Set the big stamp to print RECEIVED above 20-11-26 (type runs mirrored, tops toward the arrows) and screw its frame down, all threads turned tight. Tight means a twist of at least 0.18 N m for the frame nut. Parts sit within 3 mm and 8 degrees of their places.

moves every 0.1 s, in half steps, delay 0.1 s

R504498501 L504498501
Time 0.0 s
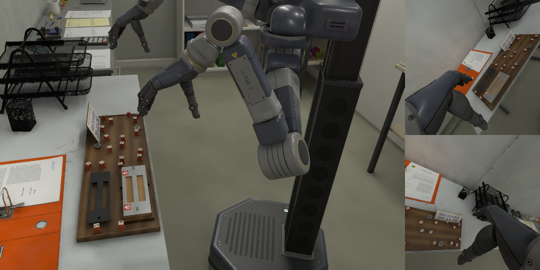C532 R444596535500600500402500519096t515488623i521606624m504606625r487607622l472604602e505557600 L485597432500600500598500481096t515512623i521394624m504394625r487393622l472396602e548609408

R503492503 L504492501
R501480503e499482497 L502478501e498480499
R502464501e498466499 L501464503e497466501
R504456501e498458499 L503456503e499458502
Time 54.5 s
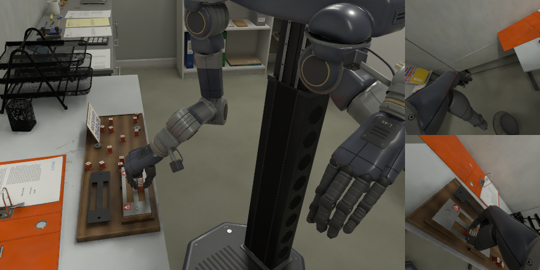C532 R462664445494598519402498480004t515532624i516558626m507544566r490541559l479540554e513639511 L554586348500600500580500560096t515512623i521394624m504394625r487393622l472396602e614598378

Rt500496500i499504500
Rt500496500i499506500m500500502r500500502l500500502
Rt500499500r500500503l500500503
Rt500501500m500500502r500500504l500500503
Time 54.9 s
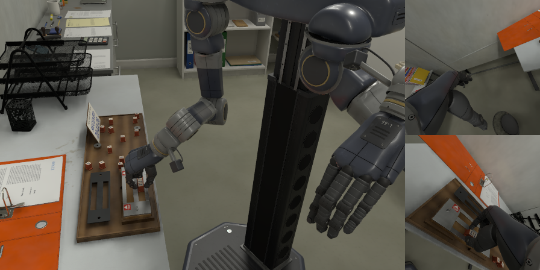C532 R462664444494598520402498480010t515528624i515562626m507544567r490541560l478540554e513639511 L554586347500600500580500560096t515512623i521394624m504394625r487393622l472396602e614598378

Ri500501500m500500502l500500502
Rm500500502r500500502l500500502
R501488504m500500502r500500502e499500496
R501470504m500500502e503500486
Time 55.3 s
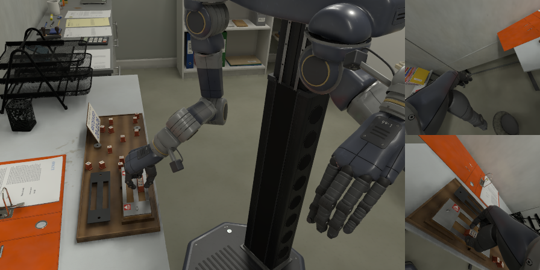C532 R462664444494598520402498480010t515529624i515565626m507544570r490541564l478540557e513639511 L554586347500600500580500560096t515512623i521394624m504394625r487393622l472396602e614598378

R491468520500492500500t500499500m499500502r500500502l500500501e468502521
R477482548498478500500m499500502r500499501e409498582
R471494571496470499500m500500502e385482625
R465496580494464499500m500500502l501499501e401458644
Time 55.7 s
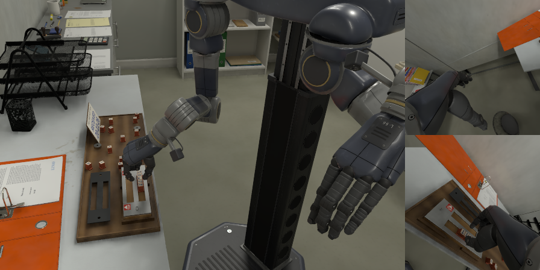C532 R459659449492598519404498473011t515528624i515565626m506544572r490541566l478540559e504639519 L554586347500600500580500560096t515512623i521394624m504394625r487393622l472396602e614598378

R464500592497460497500m500500502e448436656
R465500598497456495500e499420657
R461500606496454493500e544408650
R458500609494452492500e564398630
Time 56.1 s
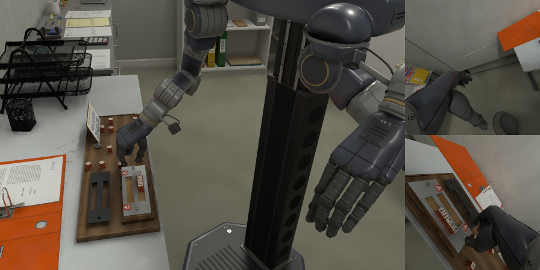C532 R451659468489599513416498445011t515528624i515565626m506544574r490540566l479539560e491626552 L553586348500600500580500560096t515512623i521394624m504394625r487393622l472396602e614598378

R459500603495454495500e553398600
R459498595495458497500e525396579
R459498587495462497500e496390565
R461498581497466497500e493412544
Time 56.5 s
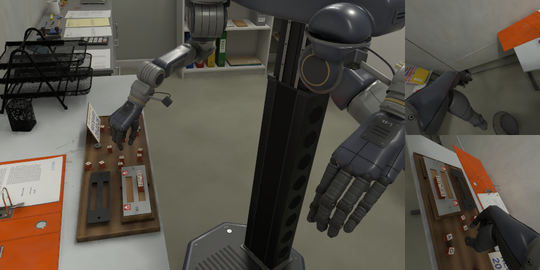C532 R443659490491599507440500420011t515528624i515565626m506544574r490540566l479539560e501604575 L554586348500600500580500560096t515512623i521394624m504394625r487393622l472396602e614598378

R464498575499468498500e508460518
R466500578497466495500e518500503
R463500588498460493500e511528488
R459498597498454493500e493546478
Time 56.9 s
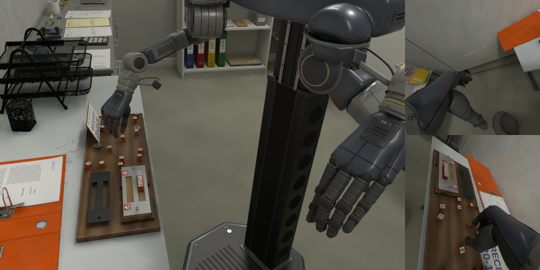C532 R435659508493600503462500407011t515528624i515565626m506544574r490540566l479539560e502593581 L553586348500600500580500560096t515512623i521394624m504394625r487393622l472396602e614598378

R455498604500448494500e466550473
R451500609500446494500e437540472
R454508606500448492500e421526471
R459516595502454492500e416514472
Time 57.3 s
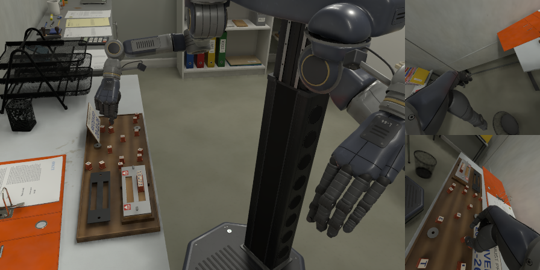C532 R424659531496600500498500400011t515528624i515565626m506544574r490540566l479539560e496602576 L554586348500600500580500560096t515512623i521394624m504394625r487393622l472396602e614598378

R474528560503470497500e440516474
R492536525502486499500e472516480
R502526507e488512489
Re497502497
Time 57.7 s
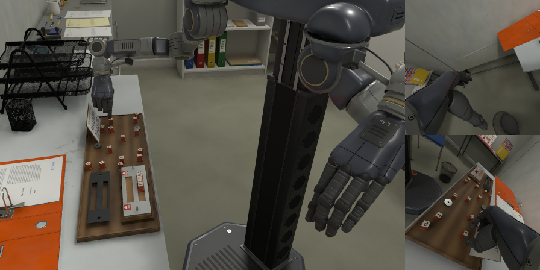C532 R418664544500600499521499402011t515528624i515565626m506544574r490540566l479539560e484606571 L553586348500600500580500560096t515512623i521394624m504394625r487393622l472396602e614598378

R502500499
hold
hold
hold
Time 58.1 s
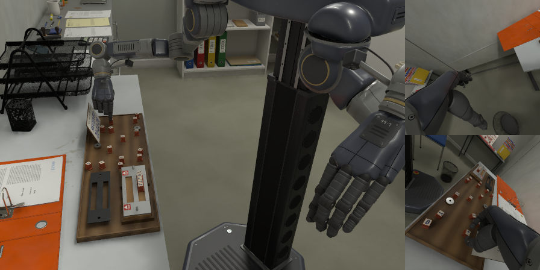C532 R418665544500600500522500402011t515528624i515565626m506544574r490540566l479539560e484606570 L553586348500600500580500560096t515512623i521394624m504394625r487393622l472396602e614598378

hold
R502500499
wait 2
R502498500
hold
R502506500
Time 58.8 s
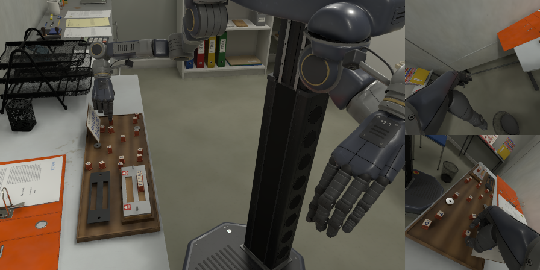C532 R419665544500600500522500402011t515528624i515565626m506544574r490540566l479539560e484606570 L553586348500600500580500560096t515512623i521394624m504394625r487393622l472396602e614598378

R501520502
R501524502t500505500i500493500
R502514500
Rt500505500i501492499
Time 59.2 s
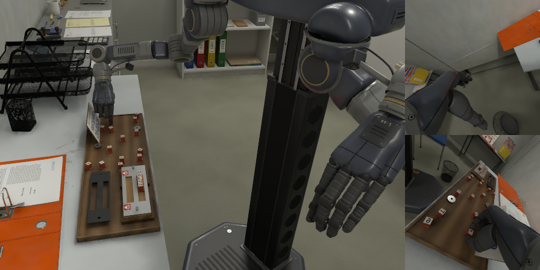C532 R419669544500600500522500402008t515530624i515562626m506544574r490540566l479539560e484607569 L553586348500600500580500560096t515512623i521394624m504394625r487393622l472396602e614598378

Rt500505500i501492499
Rt500502499i501496499
Rt501506498i501493498m500500498r500501498l500500498
R501492502m500500497r500500497
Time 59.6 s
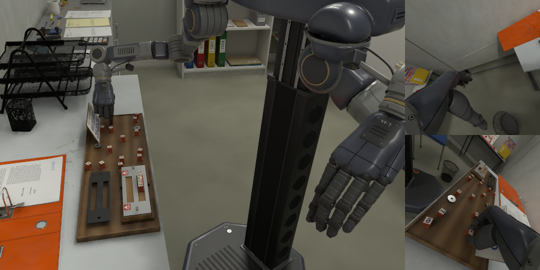C532 R419669544500600500522500402003t515532625i516557626m506544574r490540566l479539560e484607569 L553586348500600500580500560096t515512623i521394624m504394625r487393622l472396602e614598378

R500476502t501508498i501493498l500500497
R502456499500502500500m500500497r500500497
R506434493t500507498m500500497r500500497l501501498
R514436470500512500500m500500497l501501498
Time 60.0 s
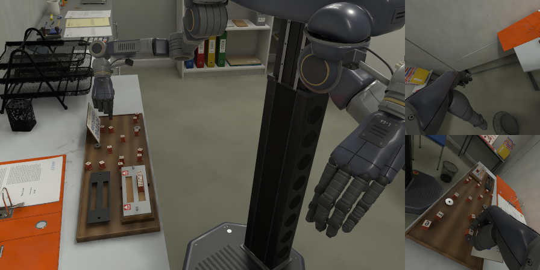C532 R419662544500600500521500402003t515533624i516557626m506544571r490540562l479539556e484606571 L553586348500600500580500560096t515512623i521394624m504394625r487393622l472396602e614598378

R530462431504530499500m500500497r500501498l500501498
R544488400504542499500
R549496391504546499500
R547498390504548499500
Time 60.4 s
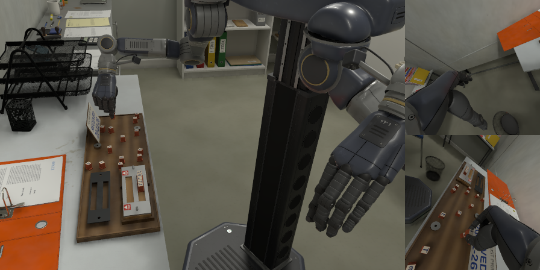C532 R426656528500600503497503400003t515533624i516557626m506544568r491541560l479540554e494609570 L553586348500600500580500560096t515512623i521394624m504394625r487393622l472396602e614598378

R547498390504548499500e554552458
R547498390504548499500t502506499m500500499r499501499l500500499
R547498390504548499500
R545498390502548499500
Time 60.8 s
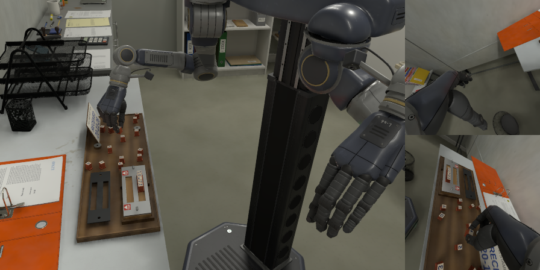C532 R436655503503600507462508408003t515533624i516557626m506544567r490541559l478540554e506620562 L554586348500600500580500560096t515512623i521394624m504394625r487393622l472396602e614598378

R545500390503548497500
R544500392503546497500
R544498394505546497500
R544498394505548497500
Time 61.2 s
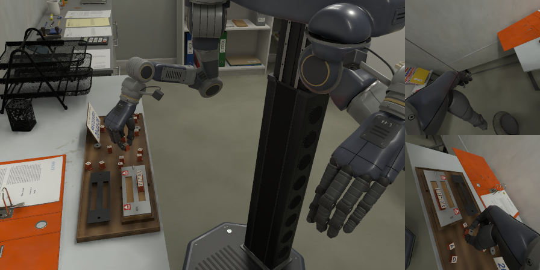C532 R446655479508599508432511427003t516532625i516557626m506544567r490542559l478540553e508630549 L554586348500600500580500560096t515512623i521394624m504394625r487393622l472396602e614598378

R544498394503548497500
R543500395503548497500
R543500395503548495500
R541504403501544496500
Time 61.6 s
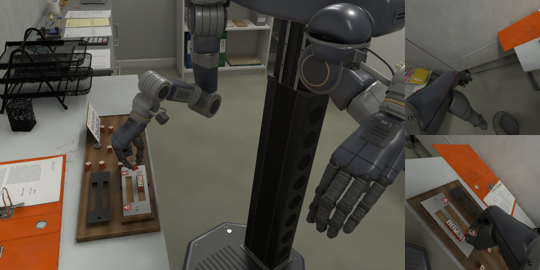C532 R456655455513599506411515456003t516532625i516557626m506544567r490542559l478540553e506638526 L553586347500600500580500560096t515512623i521394624m504394625r487393622l472396602e614598378

R534514424500536498500
R522524454500524498500
R508532485
R499528504
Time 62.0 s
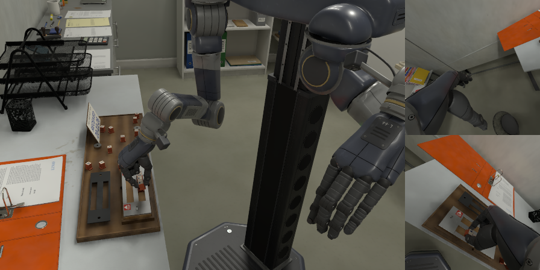C532 R463659440517599504404517478003t516532625i516557626m506544567r490542559l478540553e509639507 L554586347500600500580500560096t515512623i521394624m504394625r487393622l472396602e614598378

R498514508
R501502504500500500500
hold
hold
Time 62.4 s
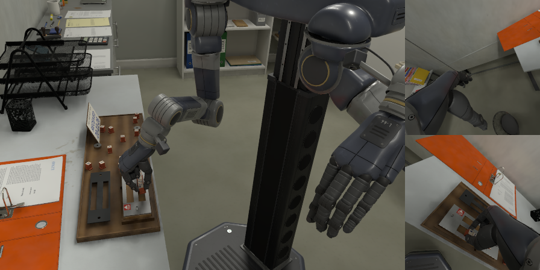C532 R463662440517598504404517478003t516532625i516557626m506544567r490542559l478540553e509639510 L554586348500600500580500560096t515512623i521394624m504394625r487393622l472396602e614598378

hold
R499500504
R497500505t500507498
hold
hold
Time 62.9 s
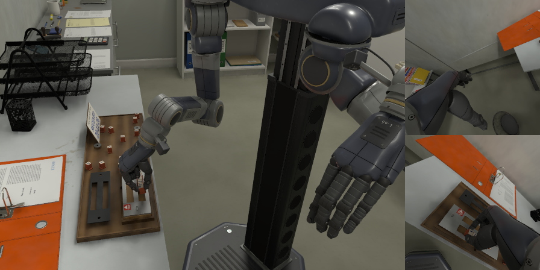C532 R462662441517598504404517478003t516532625i516557626m506544567r490542559l478540553e509639510 L554586347500600500580500560096t515512623i521394624m504394625r487393622l472396602e614598378

hold
R500500502501502502500
R498502501501504504500
R500502502
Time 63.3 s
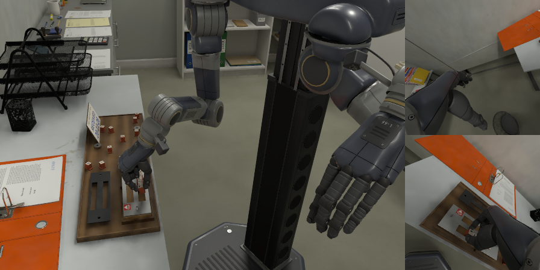C532 R462662441516599504404517479003t515533624i516557626m506544567r490542559l478540553e509639510 L554586347500600500580500560096t515512623i521394624m504394625r487393622l472396602e614598378

R499504504
hold
R498502501
R498502501500500502500
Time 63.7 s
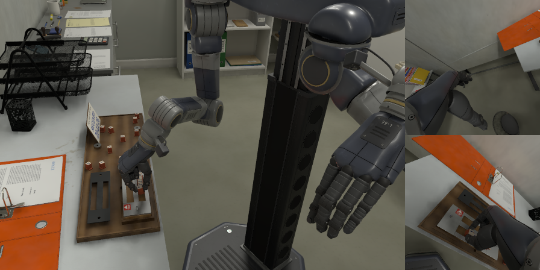C532 R462663441515599504403516480003t515533624i516557626m506544567r490542559l478540553e509639510 L554586347500600500580500560096t515512623i521394624m504394625r487393622l472396602e614598378

R500504502499500506500
R506504508497500518500
R510504511495500528500
R506502508495500519500
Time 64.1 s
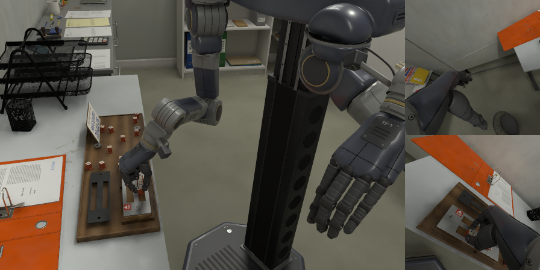C532 R462664441509600504402509480003t515532625i516557626m506544567r490542559l478540553e507640514 L554586347500600500580500560096t515512623i521394624m504394625r487393622l472396602e614598378

hold
hold
hold
Rt501506499i501496499
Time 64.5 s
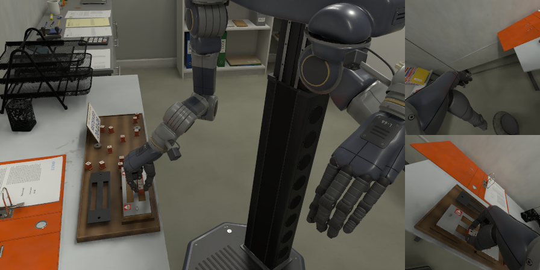C532 R462664442500600501402500480003t515532624i516557626m506544567r490542559l478540553e505639519 L554586347500600500580500560096t515512623i521394624m504394625r487393622l472396602e614598378

Rt500502500i500499500
Rt500499500i500501500
Rt500497500i500502500
Rt500496499i500503499
